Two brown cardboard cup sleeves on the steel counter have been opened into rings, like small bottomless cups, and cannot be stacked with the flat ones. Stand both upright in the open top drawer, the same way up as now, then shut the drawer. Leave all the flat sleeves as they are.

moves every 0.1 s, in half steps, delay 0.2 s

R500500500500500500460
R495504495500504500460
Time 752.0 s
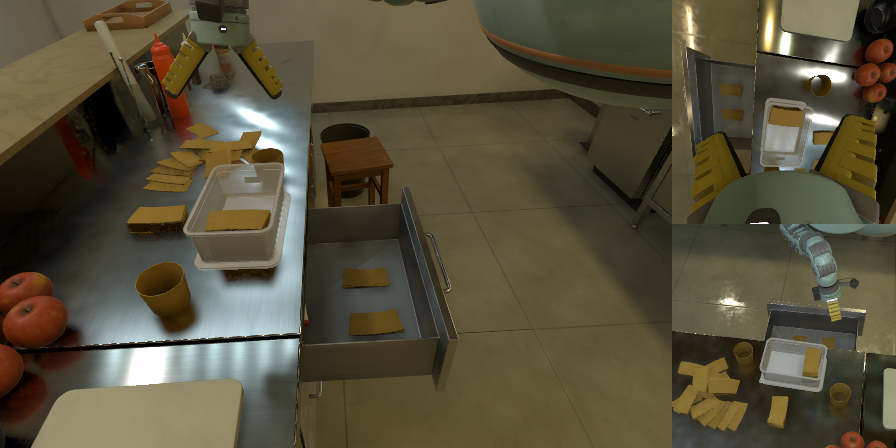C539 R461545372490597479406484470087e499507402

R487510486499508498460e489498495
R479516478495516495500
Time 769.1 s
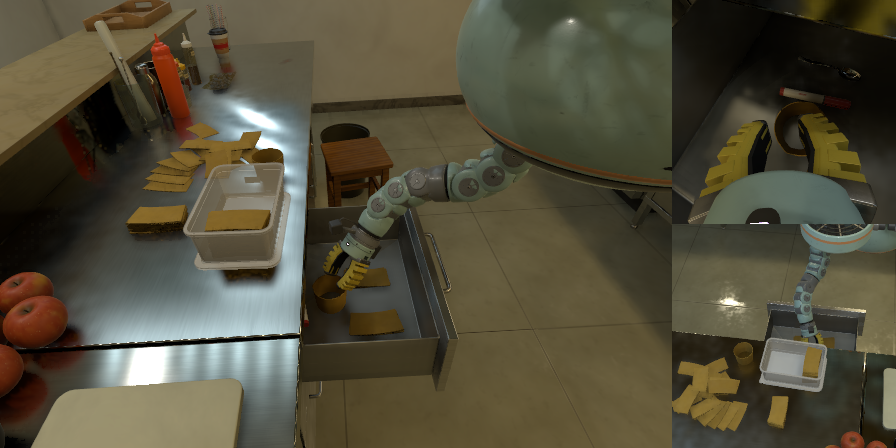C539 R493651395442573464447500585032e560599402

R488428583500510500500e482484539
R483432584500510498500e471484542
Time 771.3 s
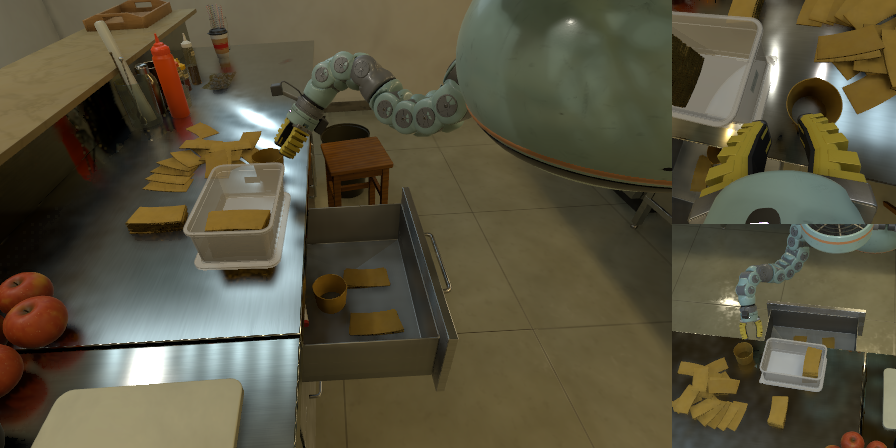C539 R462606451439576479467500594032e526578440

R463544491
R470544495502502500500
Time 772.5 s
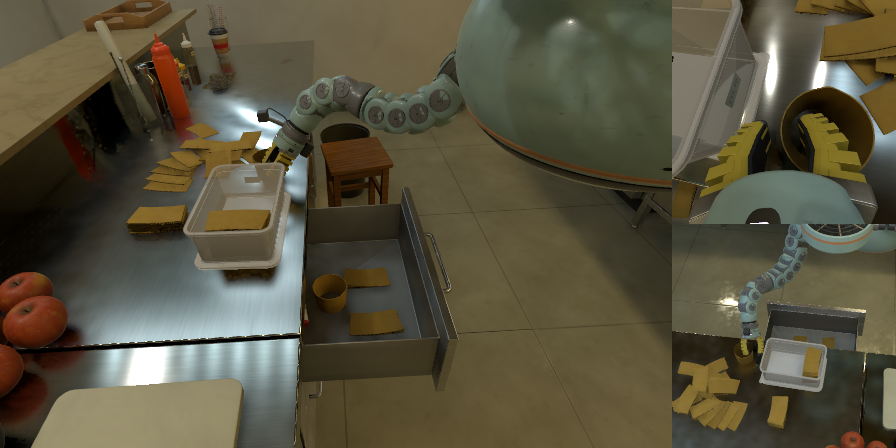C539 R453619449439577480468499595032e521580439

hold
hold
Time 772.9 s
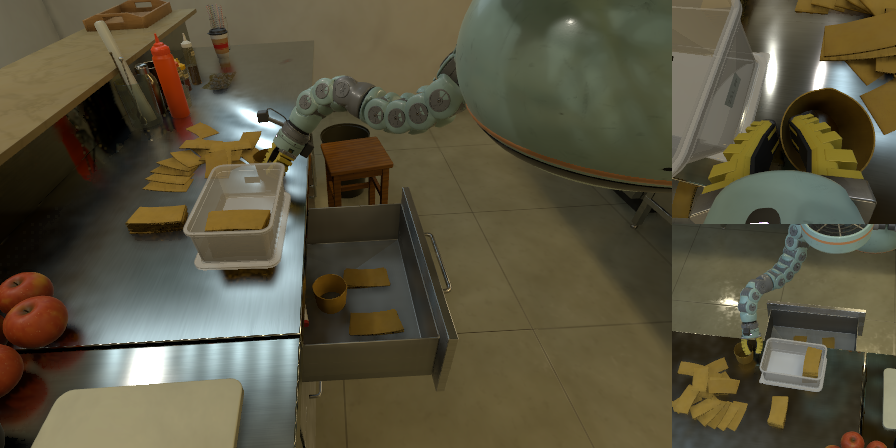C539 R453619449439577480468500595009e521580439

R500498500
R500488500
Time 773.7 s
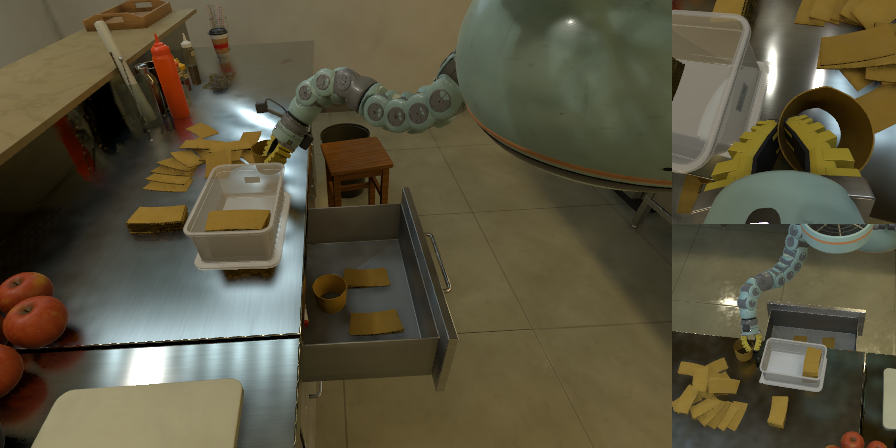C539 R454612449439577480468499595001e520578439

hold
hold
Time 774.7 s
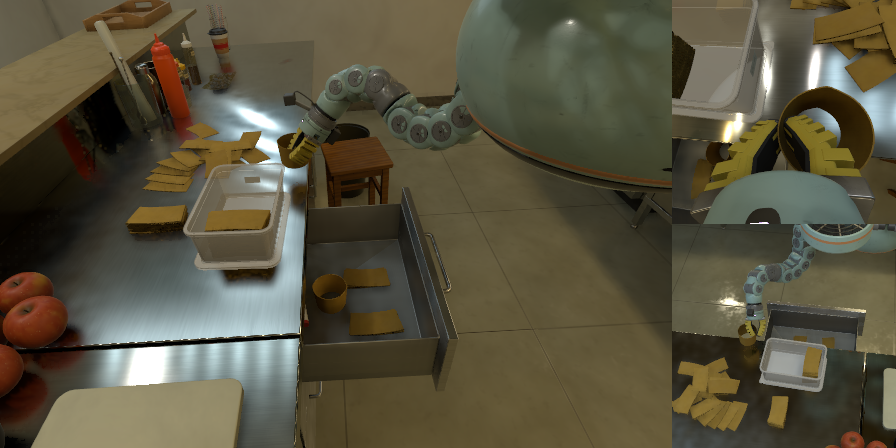C539 R474609447436576487479499598001e536585429

R571534427498522500500
R561550426500522500500e591524415
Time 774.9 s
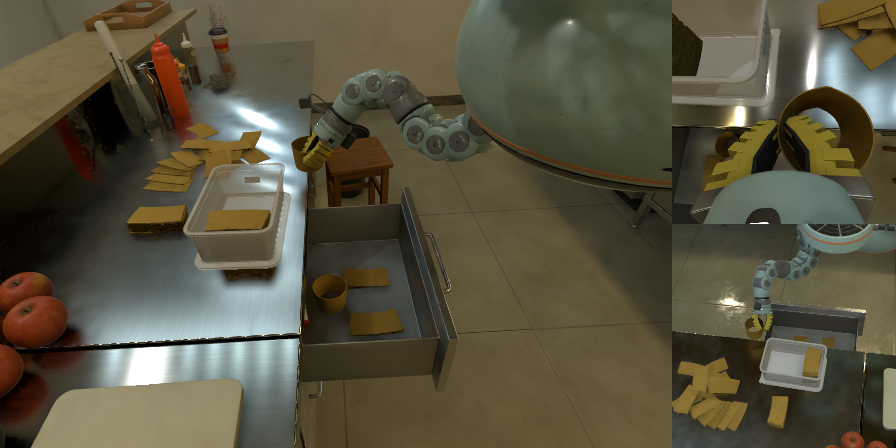C539 R482611441436576491486500599001e544587421

R546570431500520500500e585524428
R531582440500518500500e572524441
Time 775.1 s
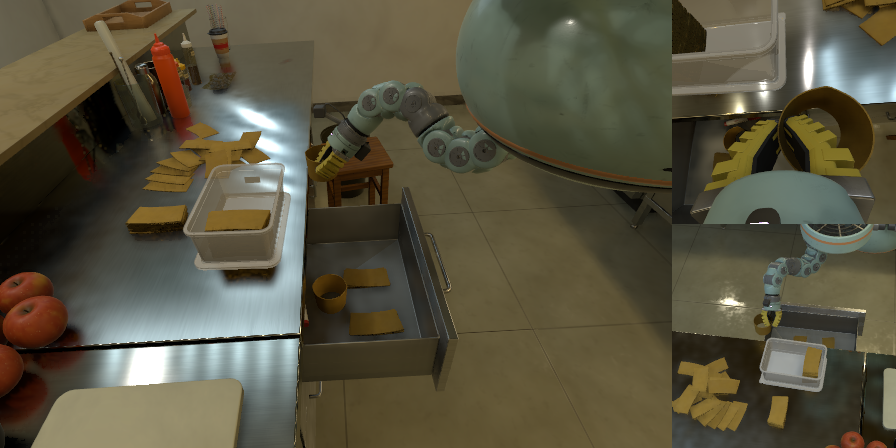C539 R489615434436576496494500600001e553590412

R515596454500518500500
R503602470500516502500
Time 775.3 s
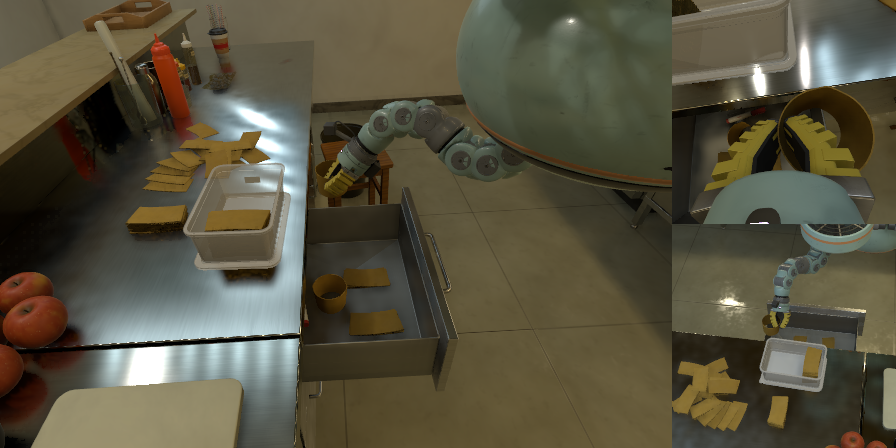C539 R493624427436577500501500600001e560592405

R495608480500514502500e496524464
R488610489500512500500e482526479
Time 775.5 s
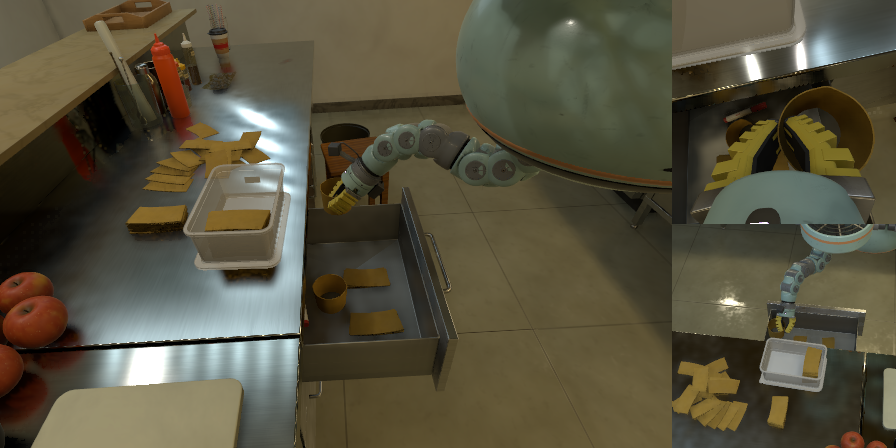C539 R493634424436576504506500600001e563595402

R483602496500510500500e475528500
R483592504500508500500e473528518
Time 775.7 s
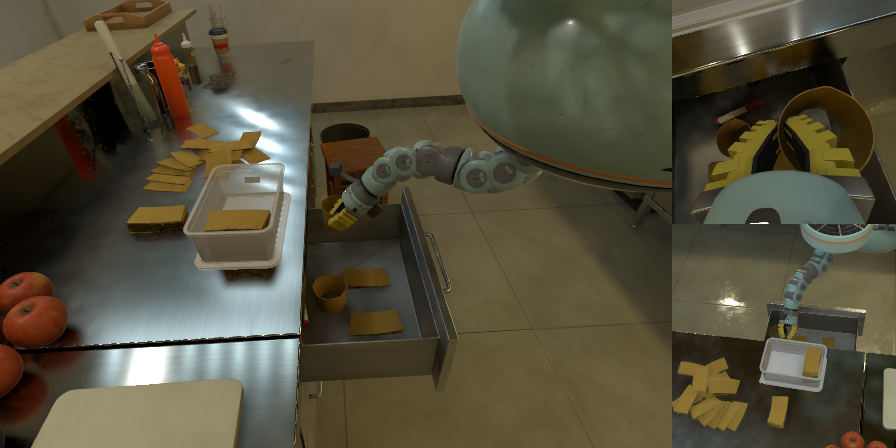C539 R492645422436576506510501599001e561598399

R484582508500506500500e469524525
R485574509500506500500e468520529
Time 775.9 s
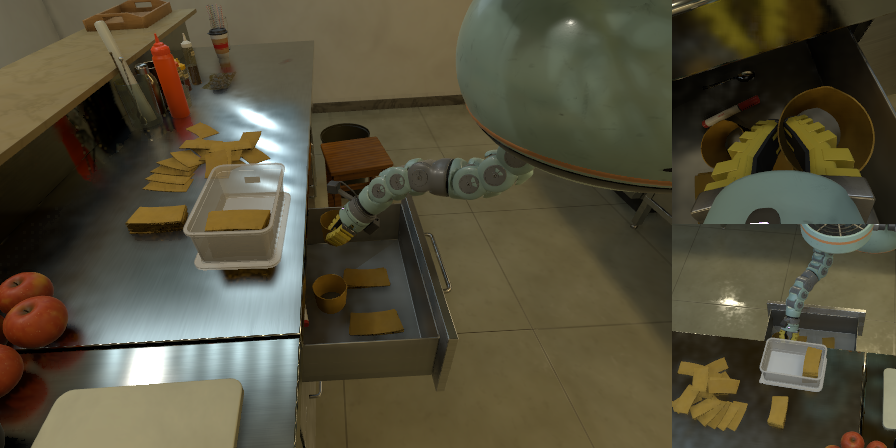C539 R490655422436576508513501599001e558601401

R487560509e471516528
R490544508500504498500e474510522
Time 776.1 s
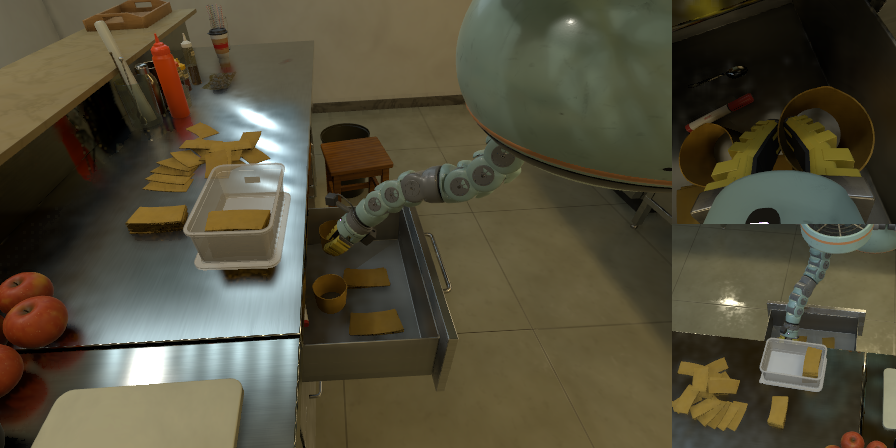C539 R488663422436576509515501599001e555603404

R495530505
R497522503500502500500
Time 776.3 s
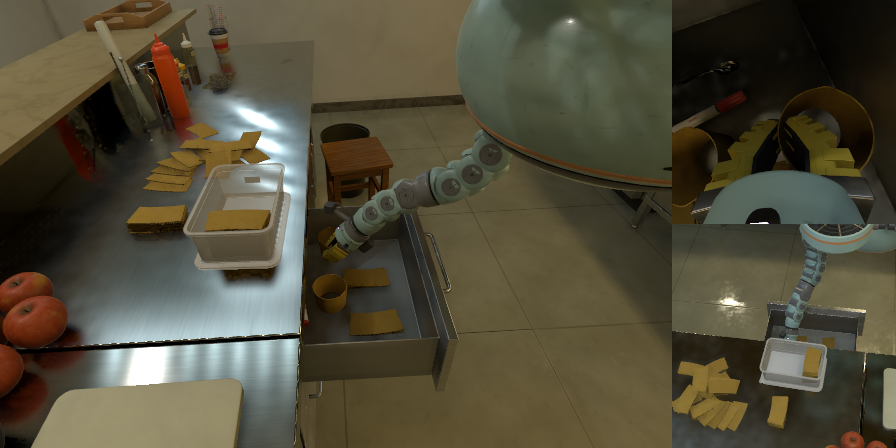C539 R487668423436576510516500599001e552604406

R499516504500502500524
hold
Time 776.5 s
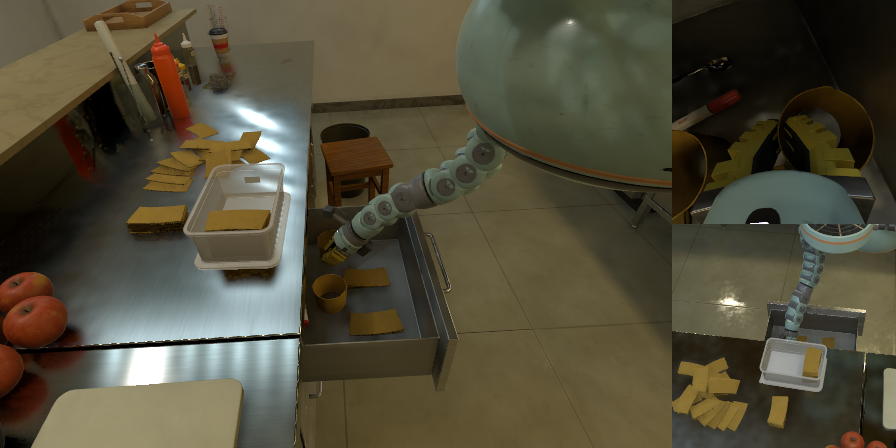C539 R486670423436576510516500599001e551605408

hold
hold
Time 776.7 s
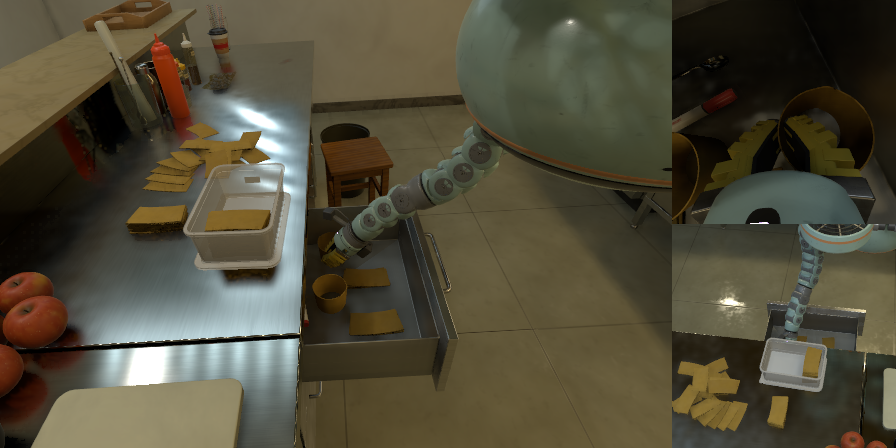C539 R487671424436576511517500599001e550605408

hold
hold
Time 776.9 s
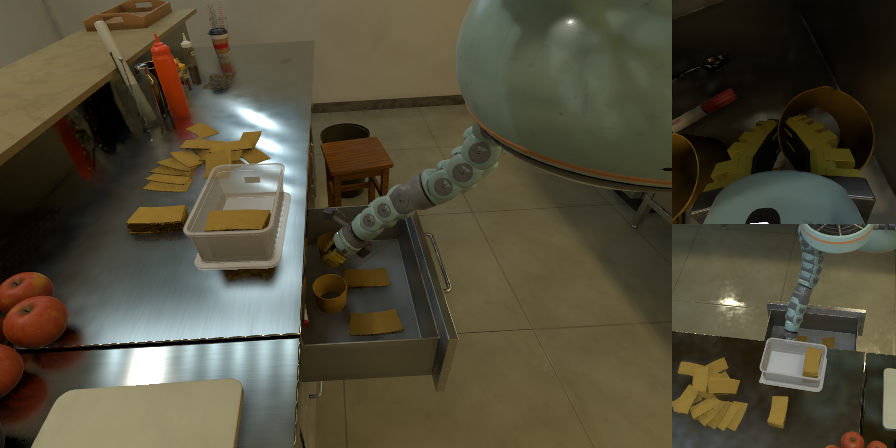C539 R487671423436576511517500599010e550605408

hold
hold
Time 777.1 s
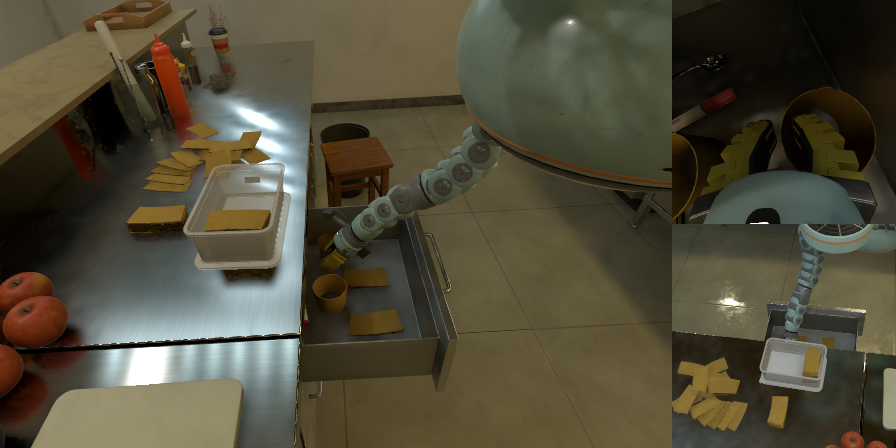C539 R487671423436576511517500599029e550605409

hold
hold
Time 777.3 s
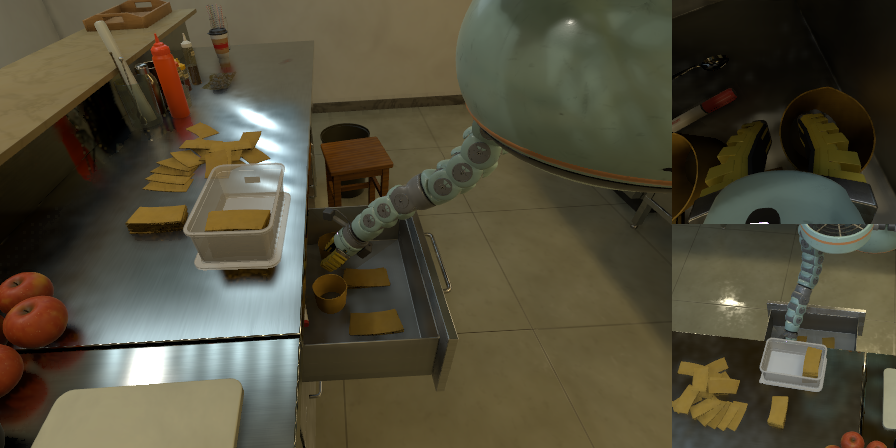C539 R487671423436576511517500599032e550605409

R500484498500498500500
R500466498
R505448495501496502500
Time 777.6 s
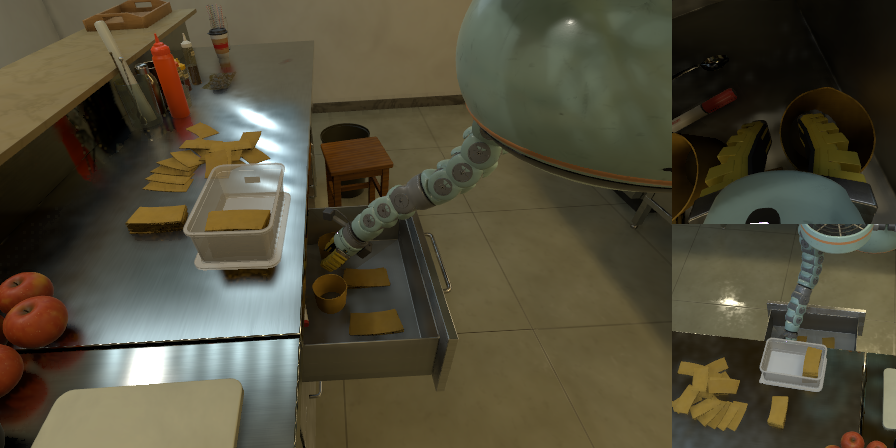C539 R487671423436576510517500599032e551605408

R512438493501496502500
R526430486501494504500
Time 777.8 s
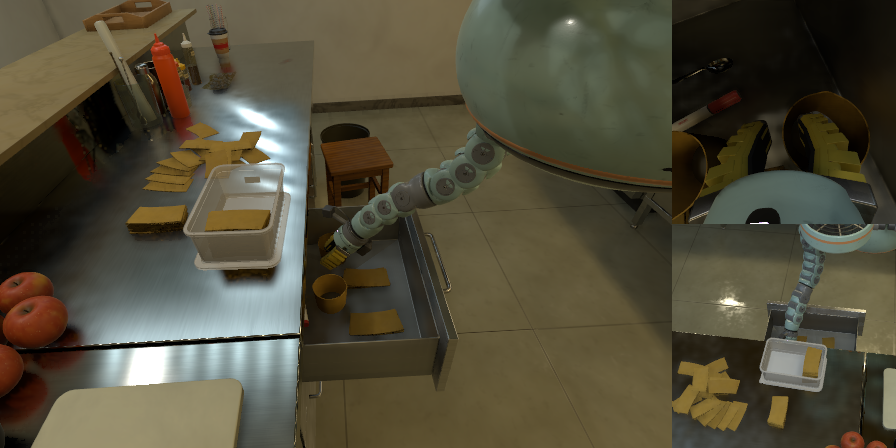C539 R487667423436576510516500599032e553603405

R539426483501494504468
R555428478501492504500
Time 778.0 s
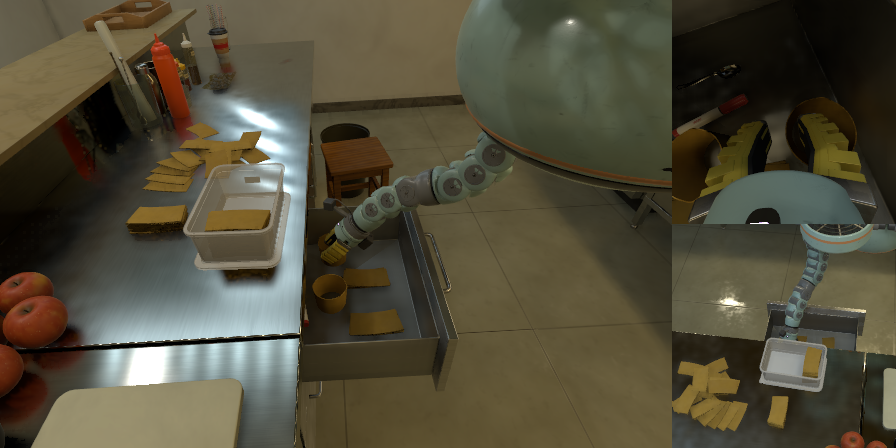C539 R488660422435576510515500599032e557601401

R566428473500492502500
R577434470500492502500
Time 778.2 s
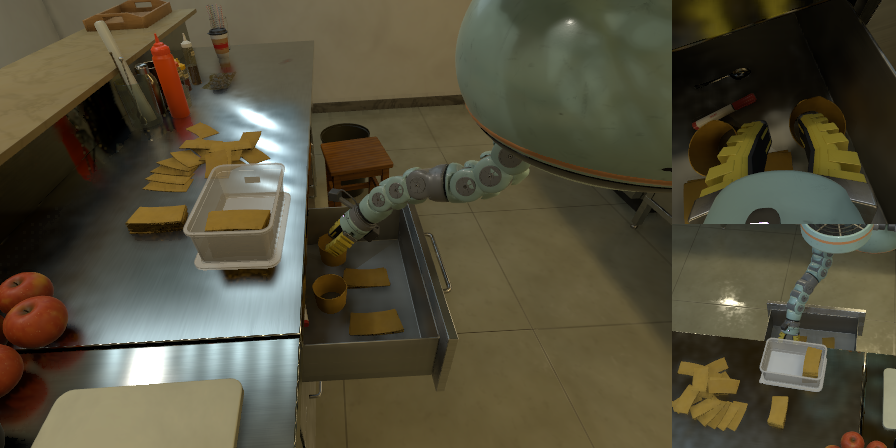C539 R493652421434575508513500599032e564599397

R584438469500492502500
R590448470500492502500
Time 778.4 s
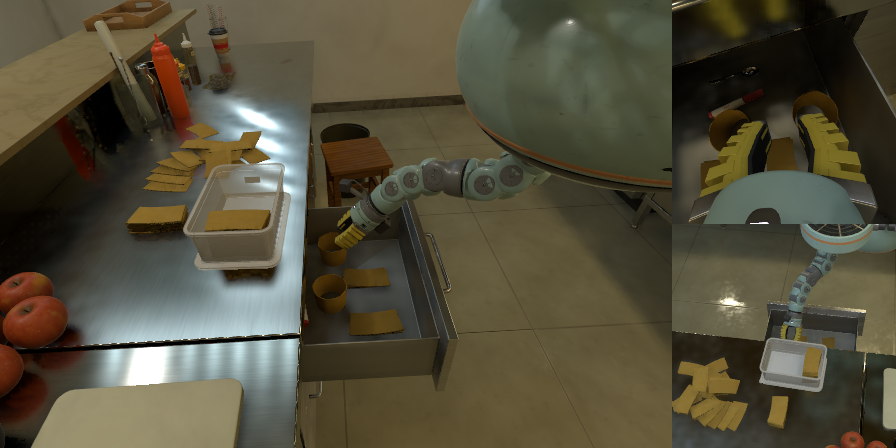C539 R501644418434574507510500599029e572595393

R593456471500492502500e602456488
R582472477e593462500
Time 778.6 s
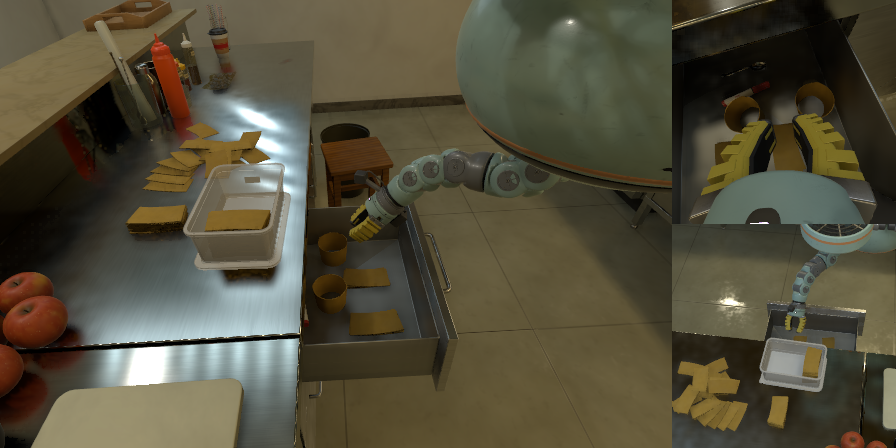C539 R510638416433574505508500600013e580590390

R555486485500496500500
R533494492
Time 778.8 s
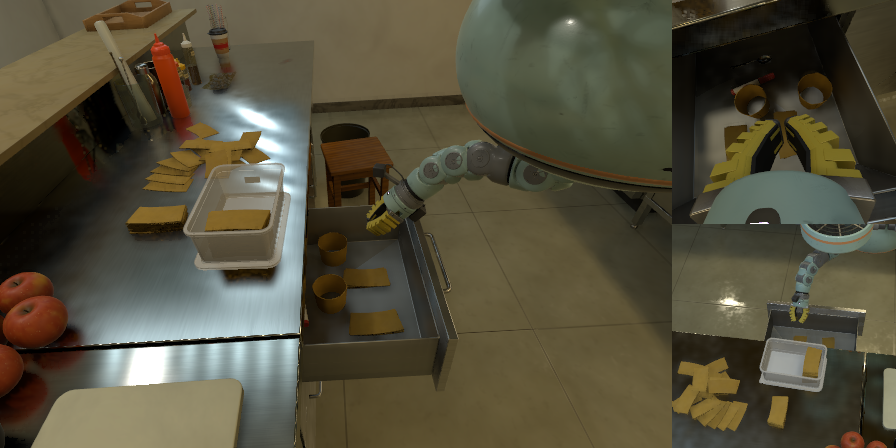C539 R520634413433574504506500600000e590586389

R529496493500498500500e536486513
R532498494e547494528
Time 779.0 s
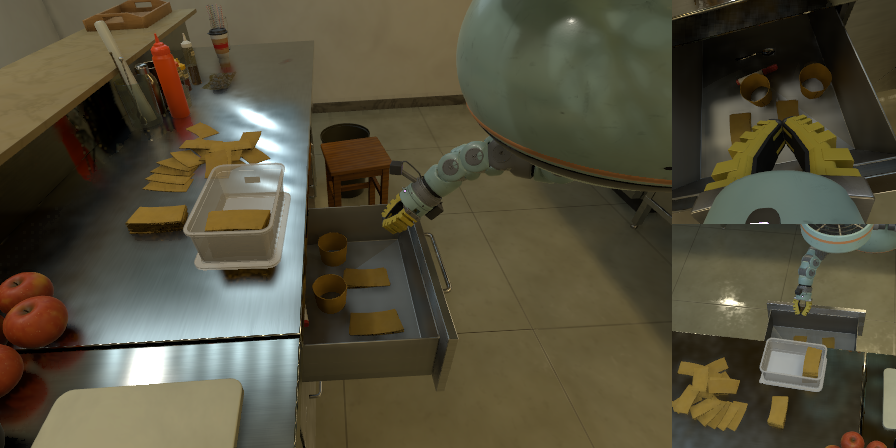C539 R524633412433574503505500600000e594584390

R531498493500498500500e549498535
R529498491500498500500e540494522
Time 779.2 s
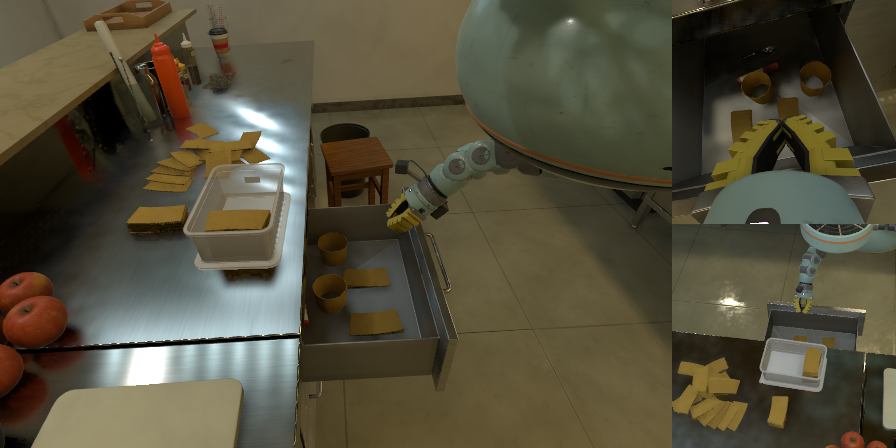C539 R528633411433574503504500600000e599583392

R548504487498496500500e547478511
R576514486498496500500e566466518
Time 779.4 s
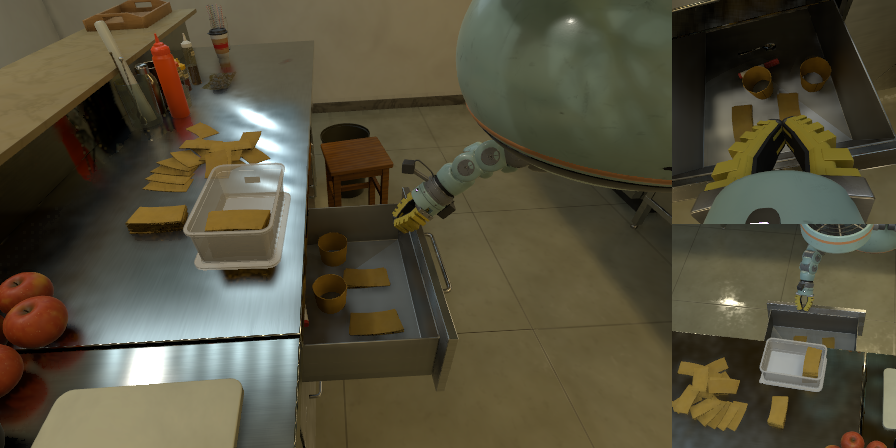C539 R530633411433574503504500600000e602583394

R595530488500494498500e576464533
R598546487e572478542
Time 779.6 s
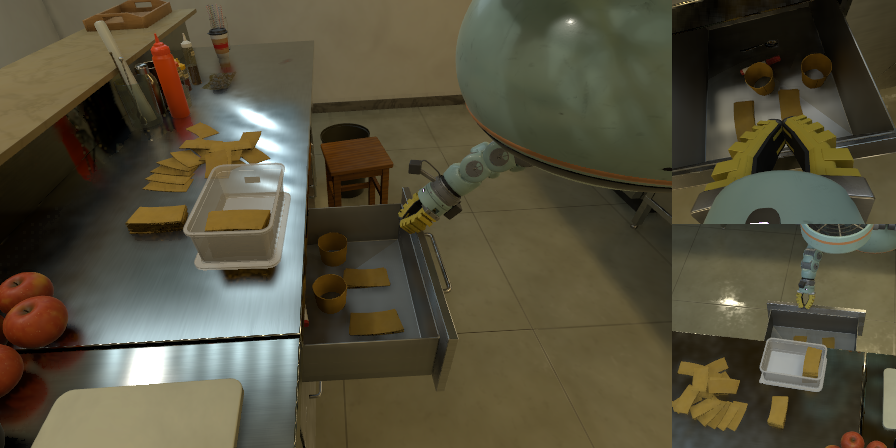C539 R536633409433574501502501600000e610580397

R587558488500496500500e555494546
R575570489500496500500
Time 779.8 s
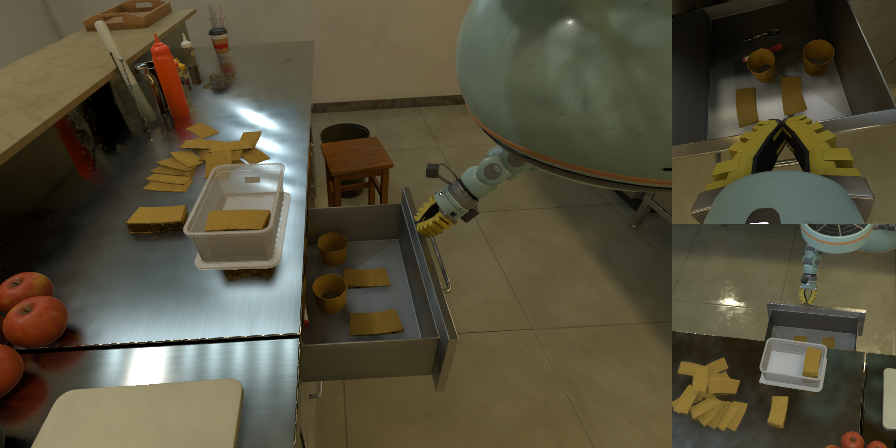C539 R546636408434575500500500600000e617577401

R556568491
R536558488502498499500
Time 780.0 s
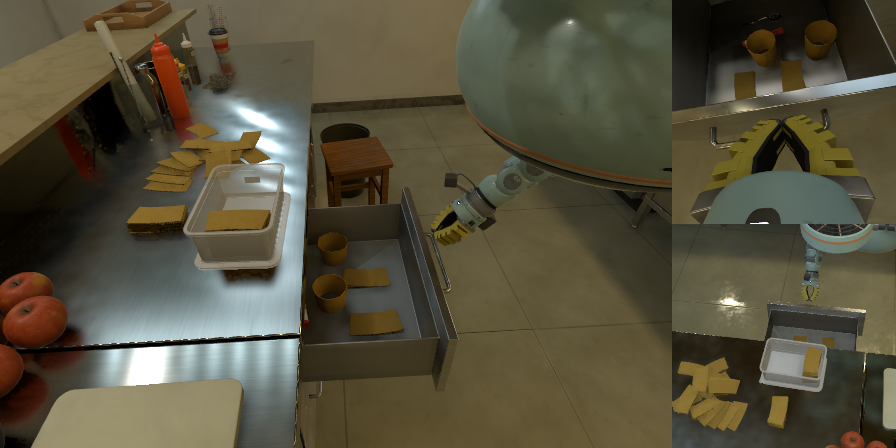C539 R555643407433575499499500600000e622577406

R520540486
R508524485
